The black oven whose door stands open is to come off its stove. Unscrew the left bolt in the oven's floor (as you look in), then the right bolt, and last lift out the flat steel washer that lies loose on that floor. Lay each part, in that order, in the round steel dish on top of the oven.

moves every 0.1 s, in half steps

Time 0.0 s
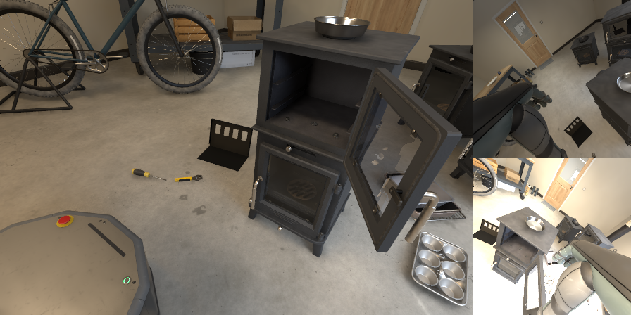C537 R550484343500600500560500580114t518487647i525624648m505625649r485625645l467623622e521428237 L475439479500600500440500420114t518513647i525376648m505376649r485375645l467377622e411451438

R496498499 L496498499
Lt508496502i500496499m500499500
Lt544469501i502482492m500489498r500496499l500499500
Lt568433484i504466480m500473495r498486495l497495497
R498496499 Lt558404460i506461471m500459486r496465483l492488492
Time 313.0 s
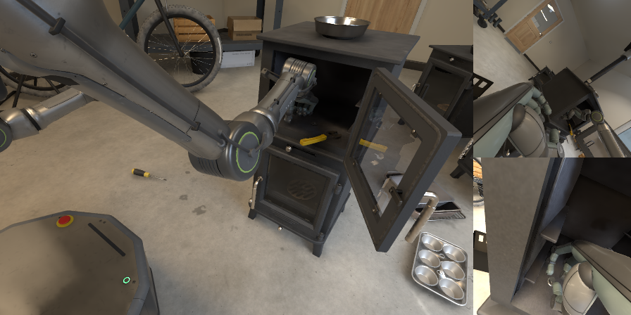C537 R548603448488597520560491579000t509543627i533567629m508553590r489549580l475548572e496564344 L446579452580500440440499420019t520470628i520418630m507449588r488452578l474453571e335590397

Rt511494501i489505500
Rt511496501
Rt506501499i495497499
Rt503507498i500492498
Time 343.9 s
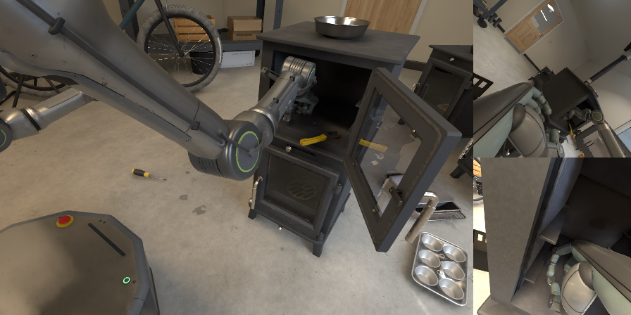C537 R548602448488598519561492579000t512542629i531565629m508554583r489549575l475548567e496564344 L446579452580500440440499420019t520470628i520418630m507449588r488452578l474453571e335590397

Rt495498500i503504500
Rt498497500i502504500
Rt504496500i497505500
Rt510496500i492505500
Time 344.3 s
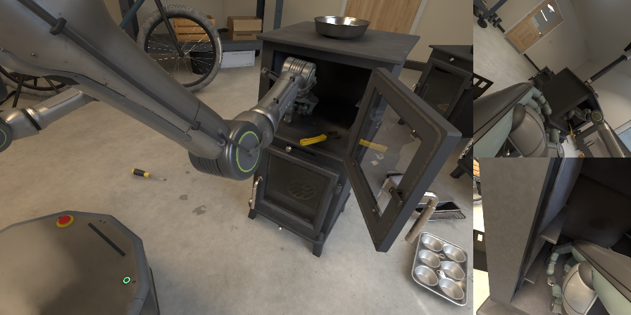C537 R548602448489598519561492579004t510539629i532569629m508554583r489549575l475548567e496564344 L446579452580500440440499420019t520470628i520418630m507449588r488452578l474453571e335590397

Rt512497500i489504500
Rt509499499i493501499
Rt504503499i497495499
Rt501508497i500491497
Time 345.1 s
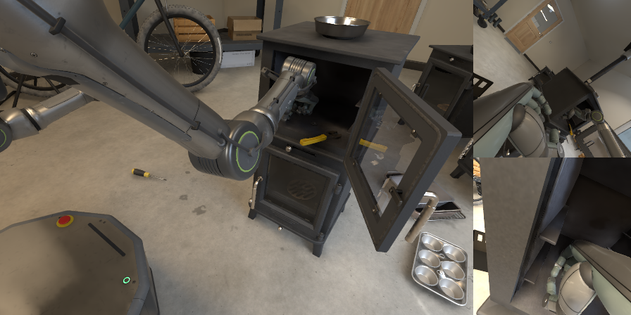C537 R548602448489598519561492579004t521539629i522568629m508554583r489549575l475548567e496564344 L446579452580500440440499420019t520470628i520418630m507449588r488452578l474453571e335590397

Rt497510496i503491496
Rt497511496i503491496
Rt497511496i503490496
Rt498512496
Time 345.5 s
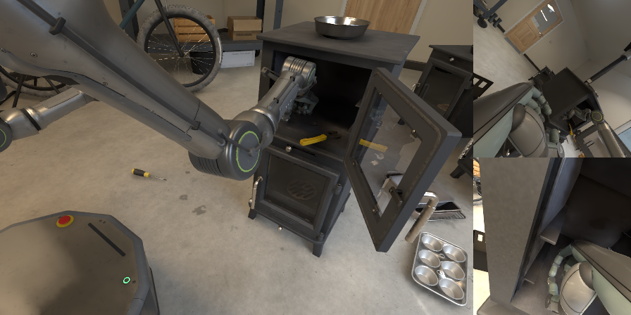C537 R548602448488598519561492579002t516540629i527567630m508554583r489549575l475548567e496564344 L446579452580500440440499420019t520470628i520418630m507449588r488452578l474453571e335590397

Ri501491495
Rt500512496
Rt496501499i503500499
Rt495499499i503504500
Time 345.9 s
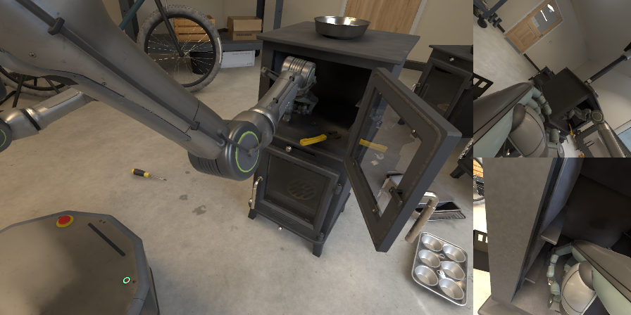C537 R548602448488598519561492579000t513542629i531563628m508554583r489549575l475548567e496564344 L446579452580500440440499420019t520470628i520418630m507449588r488452578l474453571e335590397

Rt496498500i503505501
Rt500496500i499506501
Rt507495500i493505500
Rt511496500i489505500
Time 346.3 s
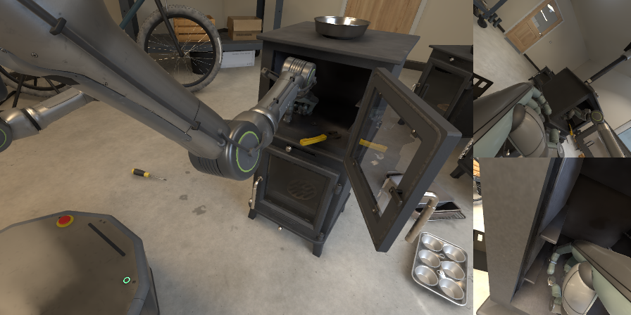C537 R548602448489598519561492579006t511538628i530570629m508554583r489549575l475548567e496564344 L446579452580500440440499420019t520470628i520418630m507449588r488452578l474453571e335590397

Rt511498500i491502500
Rt506501499i495498499
Rt503507498i500492498
Rt501510497i502489497
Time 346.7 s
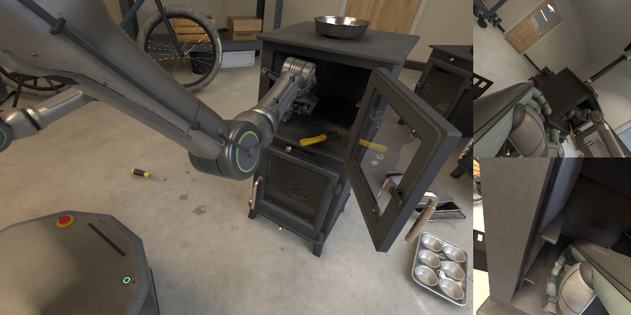C537 R548602448489598519561492579005t522538627i522570628m508554583r489549575l475548567e496564344 L446579452580500440440499420019t520470628i520418630m507449588r488452578l474453571e335590397

Rt499509498i502490497
Rt498509497
hold
Rt498510496i502492496
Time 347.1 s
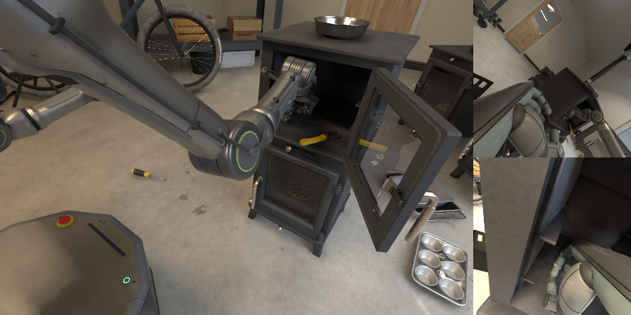C537 R548602448488598519561492579004t520539629i523568629m508554583r489549575l475548567e496564344 L446579452580500440440499420019t520470628i520418630m507449588r488452578l474453571e335590397

Rt498510496i503492496
Rt497511496i503491496
Ri502491496
Rt498509498i500491496
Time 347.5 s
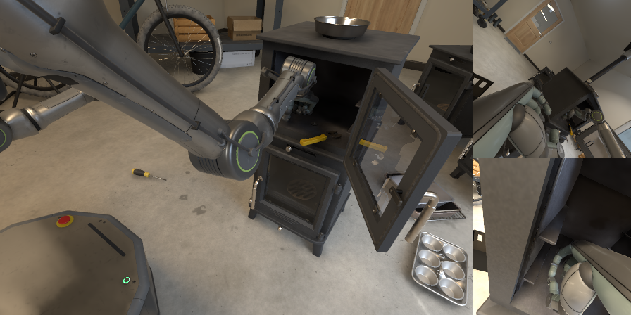C537 R548602448489598519561492579000t516542628i528566629m508554583r489549575l475548567e496564344 L446579452580500440440499420019t520470628i520418630m507449588r488452578l474453571e335590397

Rt499510497
Rt495501501i503499500
Rt494499500i504502500
Rt494497500i504504500
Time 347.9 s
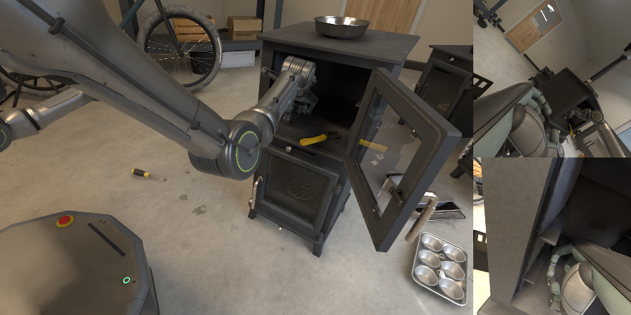C537 R548602448489598519561492579000t512543628i531564629m508554583r489549575l475548567e496564344 L446579452580500440440499420019t520470628i520418630m507449588r488452578l474453571e335590397

Rt498495500i502505500
Rt504494501i496505500
Rt509494501i491505500
Rt511495501i489503500
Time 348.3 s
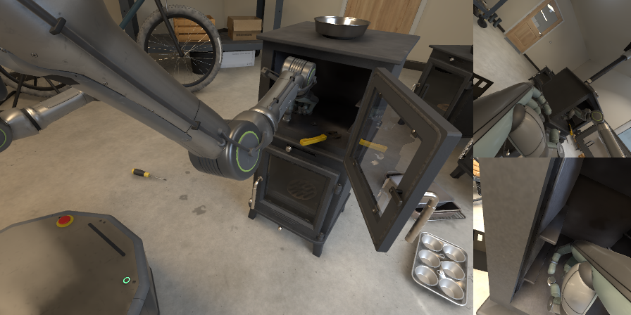C537 R548602448489598519561492579007t514538628i528571629m508554583r489549575l475548567e496564344 L446579452580500440440499420019t520470628i520418630m507449588r488452578l474453571e335590397

Rt508499500i493500499
Rt504504499i498494498
Rt501510497i501490497
Rt501511497i502490497
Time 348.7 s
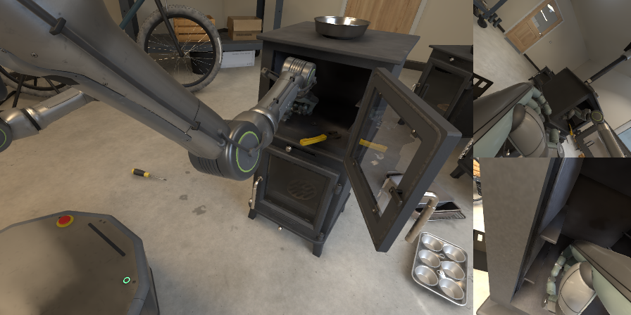C537 R548602448489598519561492579005t522539628i522569628m508554583r489549575l475548567e496564344 L446579452580500440440499420019t520470628i520418630m507449588r488452578l474453571e335590397

Rt498509497i501491497
Ri502491497
Rt497509496i502491496
Rt497510496i503491496
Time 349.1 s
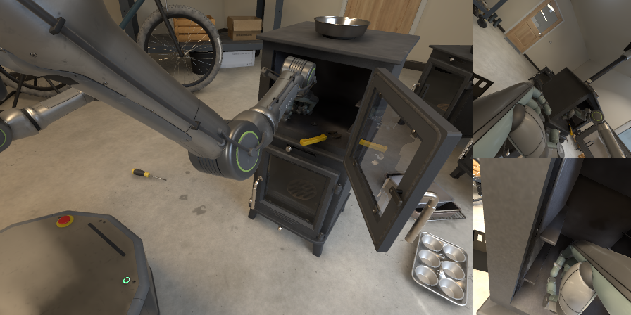C537 R548602448489598519561492579004t520539629i523568630m508554583r489549575l475548567e496564344 L446579452580500440440499420019t520470628i520418630m507449588r488452578l474453571e335590397

Rt497511496i503491495
Rt497511496i503490495
Rt498512496
Rt499512496i500491496
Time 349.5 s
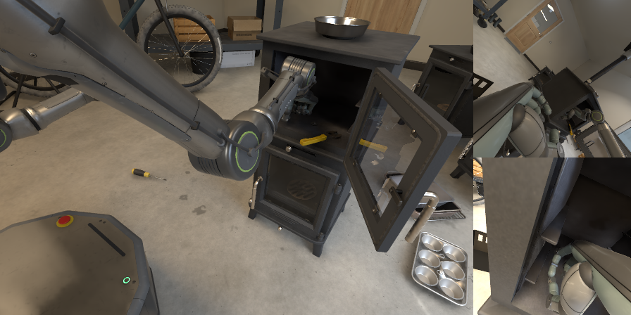C537 R548602448488598519561492579001t515541629i529565629m508554583r489549575l475548567e496564344 L446579452580500440440499420019t520470628i520418630m507449588r488452578l474453571e335590397

hold
Rt495501499i503501500
Rt494498499i503505500
Rt496497500
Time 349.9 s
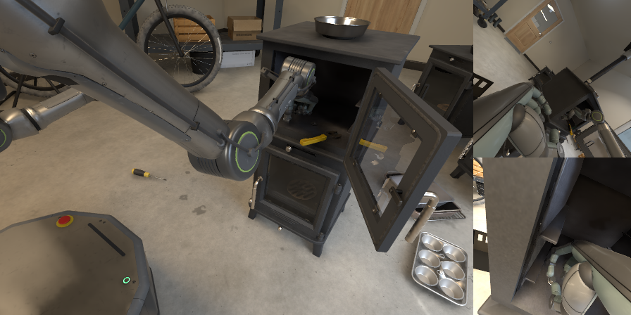C537 R548602448489598519561492579000t510542628i532565628m508554583r489549575l475548567e496564344 L446579452580500440440499420019t520470628i520418630m507449588r488452578l474453571e335590397

Rt502496500i498506500
Rt509496500i493505500
Rt512496500i489505500
Rt510498500i492502500
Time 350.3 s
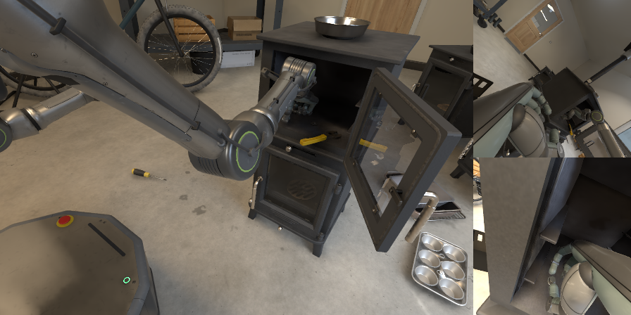C537 R548602448489598519561492579008t517537628i526572629m508554583r489549575l475548567e496564344 L446579452580500440440499420019t520470628i520418630m507449588r488452578l474453571e335590397

Rt505502499i496497499
Rt502508498i500491498
Rt500511497i501489497
Rt498509498i501491498
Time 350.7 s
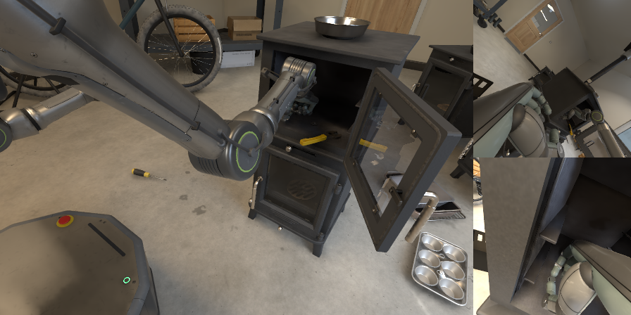C537 R548602448489598519561492579004t522539628i522568628m508554583r489549575l475548567e496564344 L446579452580500440440499420019t520470628i520418630m507449588r488452578l474453571e335590397

Ri502492497
Rt498509496
Rt498510496i503492496
Rt498510496
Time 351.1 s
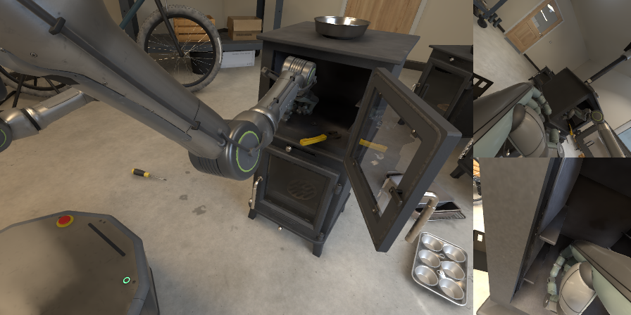C537 R548602448489598519561492579003t519539629i524568629m508554583r489549575l475548567e496564344 L446579452580500440440499420019t520470628i520418630m507449588r488452578l474453571e335590397

Rt497511496i502491496
Rt498511496i502491496
Rt498512496i501490496
Ri500491496
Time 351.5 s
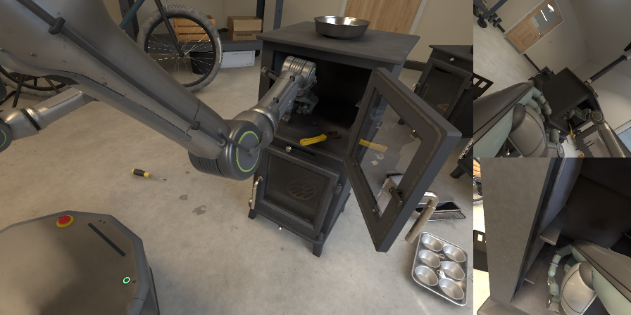C537 R548602448489598519561492579001t514541629i529565629m508554583r489549575l475548567e496564344 L446579452580500440440499420019t520470628i520418630m507449588r488452578l474453571e335590397

Rt496502500i503500500
Rt495499500i503503500
Rt495498500i503504500
Rt500496500i500505500
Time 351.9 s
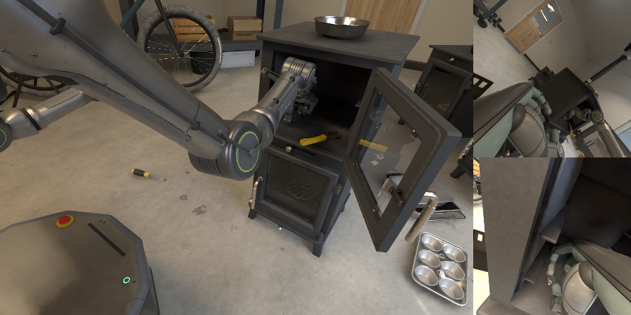C537 R548603448489598519561492579001t508541629i533567629m508554583r489549575l475548567e496564344 L446579452580500440440499420019t520470628i520418630m507449588r488452578l474453571e335590397

Rt507496500i495505500
Rt511496500i490505500
Rt511497500i490503500
Rt507501499i495499499
